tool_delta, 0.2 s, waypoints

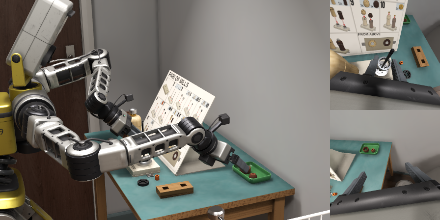R 171 621 1397, 55 66 51, 68 0 -73, 110. L -91 661 1694, 74 67 1, 2 0 -100, 37. Base. Camera 773, -1 31 95, 100 2 0

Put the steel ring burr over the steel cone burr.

R500500500500500500500 L474499523500500500490 B500500500
